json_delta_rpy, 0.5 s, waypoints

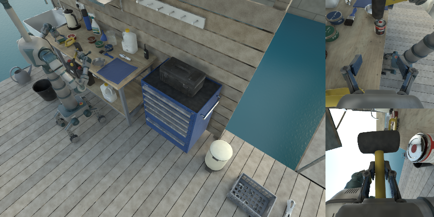R 333 -22 1064, 2 100 -3, 7 -3 -100, 22. L 325 265 1063, 16 -81 -57, -98 -20 1, 89. Base. Camera -252 -1862 2281, 44 42 -80, 69 -72 0

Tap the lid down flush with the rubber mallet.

{"right": {"position": {"x": -12.5, "y": -14.0, "z": 0.9}, "rotation": {"roll": 2.1, "pitch": 4.5, "yaw": -1.4}, "grip": 0.00}, "left": {"position": {"x": 0.3, "y": 1.0, "z": 0.6}, "rotation": {"roll": 0.2, "pitch": 0.0, "yaw": 0.0}}, "base": {"forward": -0.1, "left": 0.0, "turn_left": 0.0}}
